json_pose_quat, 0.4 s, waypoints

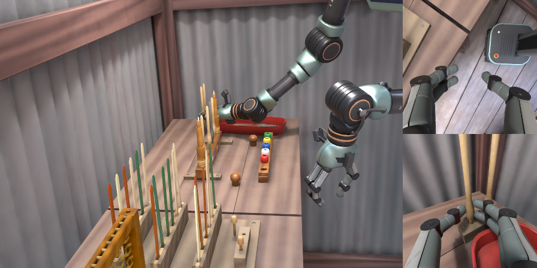R 416 -650 69, 48 -85 -21, -87 -49 0, 11, tips 0 -14 146, 12 12 147, -12 15 146. L 429 161 107, 0 -22 -98, -100 0 0, 41, tips 0 30 146, 12 -28 147, -12 -28 146. Base. Camera 993 929 613, -31 -88 -35, -93 36 -7
{"right": {"position": [0.416, -0.650, 0.069], "rotation": [0.318, 0.670, -0.392, 0.544], "gripper": 0.011, "thumb": [0.000, -0.014, 0.146], "index": [0.012, 0.012, 0.147], "middle": [-0.012, 0.015, 0.146]}, "left": {"position": [0.429, 0.161, 0.107], "rotation": [0.078, 0.702, -0.704, 0.080], "gripper": 0.041, "thumb": [0.000, 0.030, 0.146], "index": [0.012, -0.028, 0.147], "middle": [-0.012, -0.028, 0.146]}, "base": [0.000, 0.000, 0.000]}

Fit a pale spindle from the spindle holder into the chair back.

{"right": {"position": [0.416, -0.650, 0.073], "gripper": 0.000, "thumb": [0.000, 0.005, 0.136], "index": [0.012, -0.003, 0.140], "middle": [-0.012, 0.000, 0.140]}, "left": {"rotation": [0.081, 0.700, -0.705, 0.078], "index": [0.012, -0.029, 0.147], "middle": [-0.012, -0.029, 0.146]}}
